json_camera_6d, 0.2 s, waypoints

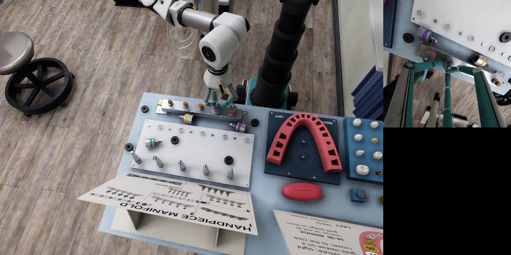R 92 -81 942, 8 45 89, -95 -24 21, 22, tips 0 -19 198, -6 6 190, -19 14 199. Base. Camera 868, -8 -45 -89
{"arm": {"position": [0.092, -0.081, 0.942], "rotation": [-0.308, 0.861, -0.405, -0.948, -0.240, 0.210], "gripper": 0.022, "thumb": [0.000, -0.019, 0.198], "index": [-0.006, 0.006, 0.190], "middle": [-0.019, 0.014, 0.199]}, "base": [0.000, 0.000, 0.000]}

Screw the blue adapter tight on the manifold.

{"arm": {"position": [0.091, -0.081, 0.931], "rotation": [-0.314, 0.860, -0.403, -0.946, -0.247, 0.211], "gripper": 0.040, "thumb": [0.000, -0.020, 0.198], "index": [0.035, 0.012, 0.201], "middle": [-0.019, 0.015, 0.199]}, "base": [0.000, 0.001, 0.000]}
